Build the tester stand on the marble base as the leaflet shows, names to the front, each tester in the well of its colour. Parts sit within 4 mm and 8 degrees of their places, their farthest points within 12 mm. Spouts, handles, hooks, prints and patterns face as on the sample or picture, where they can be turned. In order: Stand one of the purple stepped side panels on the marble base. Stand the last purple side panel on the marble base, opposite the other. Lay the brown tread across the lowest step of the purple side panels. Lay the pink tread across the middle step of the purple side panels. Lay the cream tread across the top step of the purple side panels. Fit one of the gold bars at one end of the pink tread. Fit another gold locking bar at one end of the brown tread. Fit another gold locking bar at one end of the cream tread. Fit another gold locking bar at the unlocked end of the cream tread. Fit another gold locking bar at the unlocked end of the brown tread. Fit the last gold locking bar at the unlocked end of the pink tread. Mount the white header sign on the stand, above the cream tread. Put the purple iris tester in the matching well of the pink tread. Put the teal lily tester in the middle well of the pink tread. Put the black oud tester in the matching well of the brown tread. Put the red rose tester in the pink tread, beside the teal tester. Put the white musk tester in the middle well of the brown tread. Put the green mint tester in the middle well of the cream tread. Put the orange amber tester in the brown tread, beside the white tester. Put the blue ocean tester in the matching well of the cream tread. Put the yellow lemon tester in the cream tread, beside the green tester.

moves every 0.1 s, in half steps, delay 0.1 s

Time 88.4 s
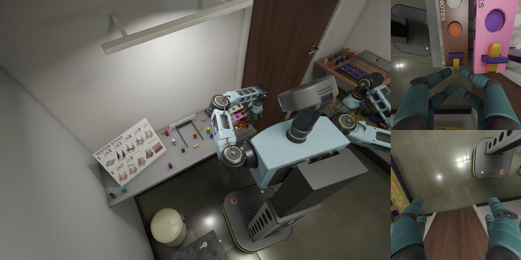C554 R676709411500600500404500473111t519434631i519566631m481566631r481434631e696682343 L571745443498600499455500589013t518515630i519485631m481490629r481511629e511670401

L504500500m500495502r500505502
L515498506i500499500m500496501r500504501
L525498508t500501500
L528498510
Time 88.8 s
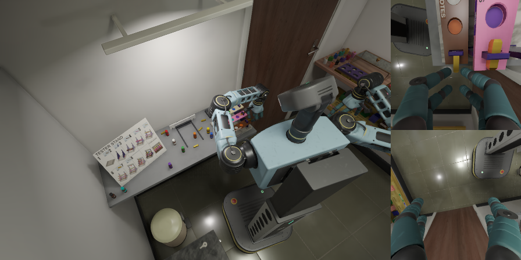C554 R676708411500600500404500473111t519434631i519566631m481566631r481434631e696682343 L573745444498600499455500590015t519516631i519484631m481485631r481516631e514671401

L523500503506498501500
L517502493514494503500
L511502483521492507500
L509502478523492508500
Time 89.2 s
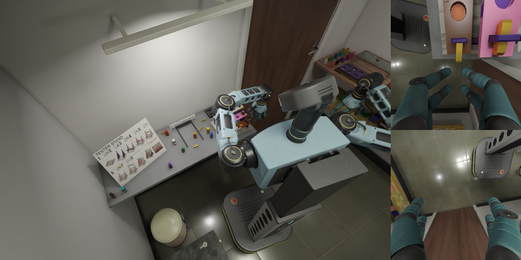C554 R676709411500600500404500473111t519434631i519566631m481566631r481434631e696682343 L577745444495600506453493588016t519516631i519484631m481484631r481516631e517670401

L504500479518494505500
L493500483510496503500
L482500486
L476498490e485486499
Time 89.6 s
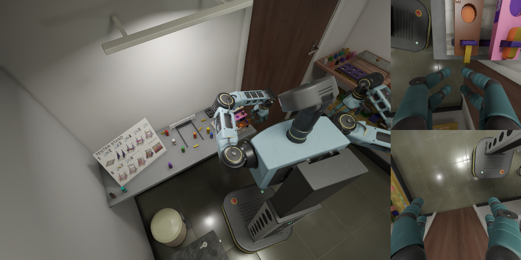C554 R676709411499600500404499473111t519434631i519566631m481566631r481434631e696682343 L577746442493599514451484586016t519517631i519484631m481484631r481516631e515667401

L474498489
L477498488
L483500489
L490498493
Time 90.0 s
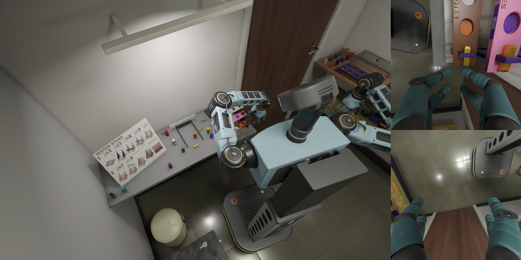C554 R676709411500600500404500473111t519434631i519566631m481566631r481434631e696682343 L573746440493599514451484586016t519517631i519484631m481484631r481516631e512665401

hold
L496498498
hold
hold
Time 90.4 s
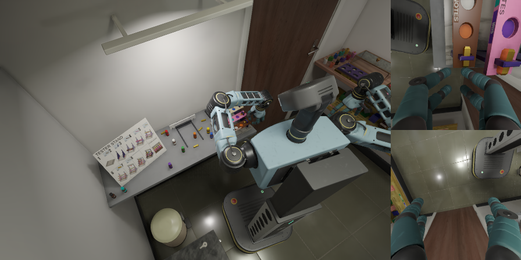C554 R676709411500600500404500473111t519434631i519566631m481566631r481434631e696682343 L572745440492599514451484586016t519517631i519484631m481484631r481516631e511665401

L508498502
L513494505
L498482495
L471468478500502500500
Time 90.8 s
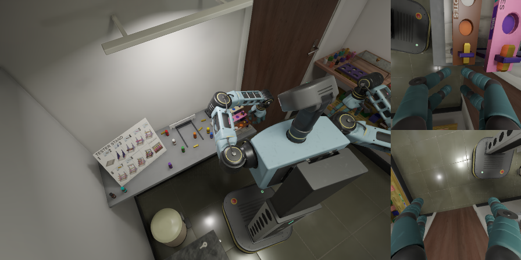C554 R676709411500600500404500473111t519434631i519566631m481566631r481434631e696682343 L573745440492599513451485586016t519517631i519484631m481484631r481516631e512665401

L435454455498502499500
L408446438496502498500
L390448429495502497500
L381454426493504496500
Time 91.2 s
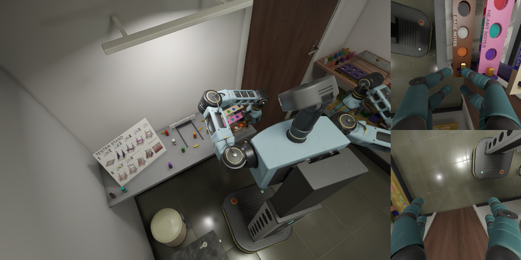C554 R676708411499600500404499473111t519434631i519566631m481566631r481434631e696682343 L559736431494599513452486586016t519517631i519484631m481484631r481516631e495657396

L376466426490506497500
L372478426488506496500
L369492431488506496500
L365506439488504496500e398510397
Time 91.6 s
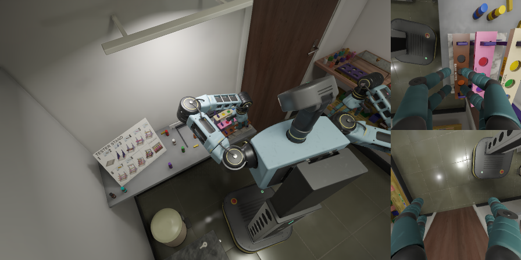C554 R676709411499600500404499473111t519434631i519566631m481566631r481434631e696682343 L537731419497600508455492589016t519517631i519484631m481484631r481516631e473655381

L363520447489504499500e410518392
L363532456489504499500e425526393
L362544466492504498500e437532392
L364552476494502499500
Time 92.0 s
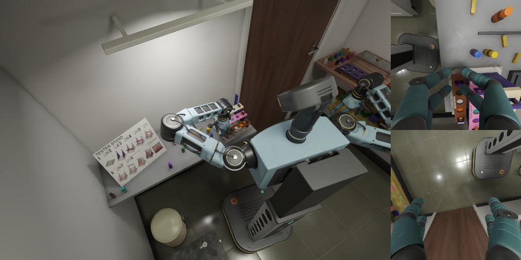C554 R676708411499600500404499474111t519434631i519566631m481566631r481434631e696682343 L512736411500600502457498590016t519517631i519484631m481484631r481516631e458659361

L367558482496502500500
L376558487
L398550492
L425538497
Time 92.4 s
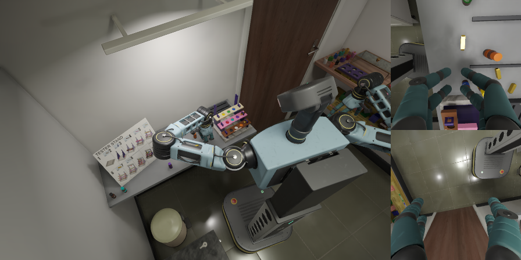C554 R676708411500600500404500473111t519434631i519566631m481566631r481434631e696683343 L491746409501600501458500591016t519517631i519484631m481484631r481516631e452665347

L456524497
hold
hold
hold
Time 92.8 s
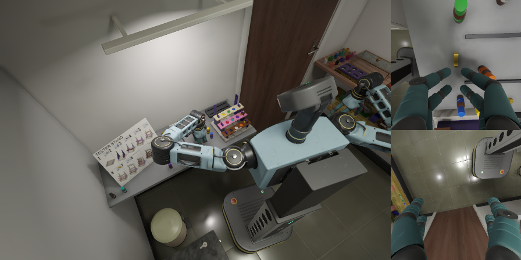C554 R676708411500600500404500473111t519434631i519566631m481566631r481434631e696683343 L485749408500600500458500591016t519517631i519484631m481484631r481516631e452667345

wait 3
L503498499
hold
hold
L501500498
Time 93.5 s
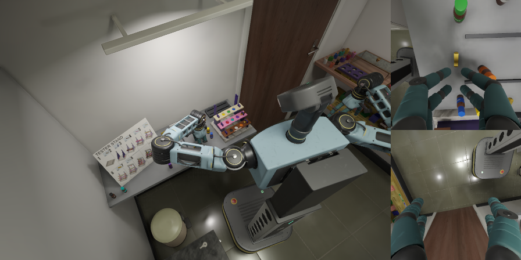C554 R676708411500600500404500473111t519434631i519566631m481566631r481434631e696683343 L485749409500600500458500591016t519517631i519484631m481484631r481516631e452666345

hold
hold
L499520497498502499500
L499538497498504499500
L499550497
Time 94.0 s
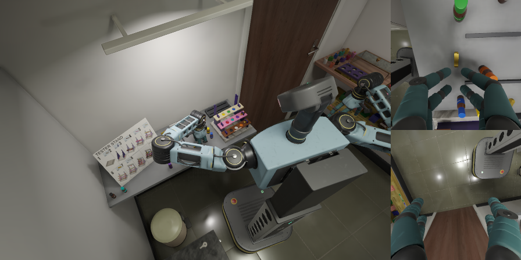C554 R676708410500600500404500473111t519434631i519566631m481566631r481434631e696683343 L485752408500600499459501591016t519517631i519484631m481484631r481516631e452667347

L499546497
L499530497
hold
hold
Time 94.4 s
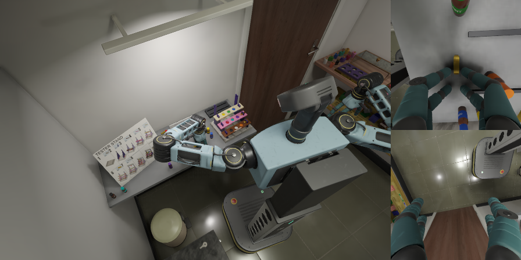C554 R676708411500600500404500473111t519434631i519566631m481566631r481434631e696683343 L485758408500600499459501591016t519516631i519484631m481484631r481516631e452669349

Lt500495500i500504500m500504500r500496500
hold
L501500498t500495500i500504500r500496500
Lt500497499i500504499m500503499r500496499
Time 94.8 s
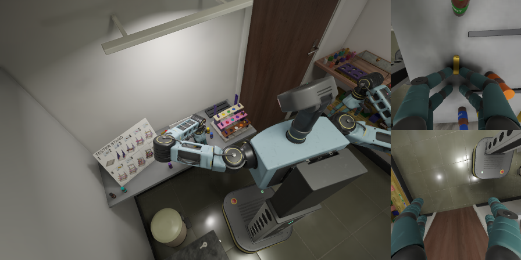C554 R676708411500600500404500473111t519434631i519566631m481566631r481434631e696683343 L485758408500600500459501591009t519512631i519487631m481488631r481513631e452669349

Lt500488495i500518492m500518492r500482492
Lt500480489i500530482m500530482r500470482
Lt500478487i500533478m500529480r500471480
Lt500480489i500531481m500525484r500475484
